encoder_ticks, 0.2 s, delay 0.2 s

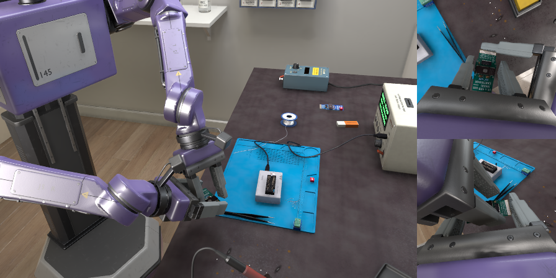R joints 75 33 85 69 136 42 -90, 641 -30 91, 24 85 -48, 96 -27 0, 80. L joints 113 -10 34 62 -38 -44 -131, 651 -31 95, 39 -11 -92, -27 -96 0, 46. Torso joints 691. Camera 1009 -464 615, -53 64 -55, 79 62 -4
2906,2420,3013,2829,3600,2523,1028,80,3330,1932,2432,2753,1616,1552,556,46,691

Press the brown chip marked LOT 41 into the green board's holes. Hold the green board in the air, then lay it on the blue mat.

2883,2421,3051,2829,3551,2535,1048,70,3342,1935,2437,2760,1621,1545,557,42,692
